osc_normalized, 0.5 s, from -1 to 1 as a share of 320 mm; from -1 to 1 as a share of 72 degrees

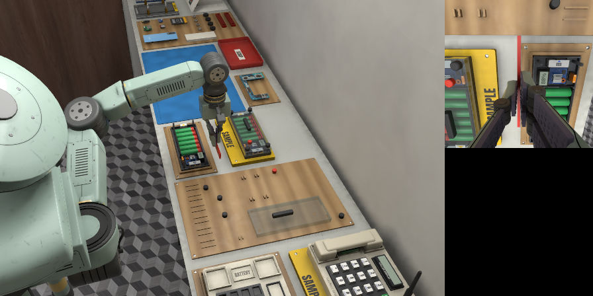R 641 334 919, 0 -1 -100, -99 13 0, 3. Base. Camera 286 -618 1783, 28 69 -67, 93 -37 0

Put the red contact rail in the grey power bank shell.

[-0.066, 0.278, -0.081, 0.000, 0.000, 0.000, 1.00, 0.000, 0.000, 0.000]
